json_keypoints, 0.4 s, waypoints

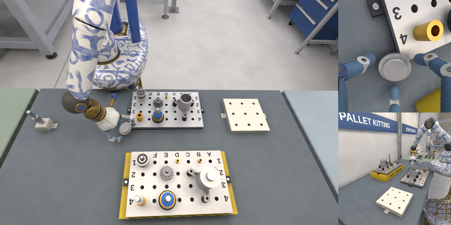R 425 119 894, -12 36 -93, 74 66 16, 72, tips 0 -44 147, 38 22 147, -38 21 147. Base. Camera 743 270 1525, -53 6 -85, 4 100 5
{"arm": {"points": [439.3, 75.6, 1005.5, 391.3, 88.5, 887.1, 458.9, 148.7, 901.7], "thumb": [0.0, -43.9, 147.1], "index": [38.0, 22.3, 146.8], "middle": [-37.9, 21.4, 146.7]}, "base": [0.0, 0.0, 0.000]}

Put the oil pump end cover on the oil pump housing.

{"arm": {"points": [437.4, 78.6, 997.9, 390.3, 91.2, 879.0, 458.0, 151.6, 894.2], "thumb": [0.0, -43.5, 147.0], "index": [37.7, 22.1, 146.9], "middle": [-37.7, 21.6, 146.7]}, "base": [0.0, -0.2, 0.000]}
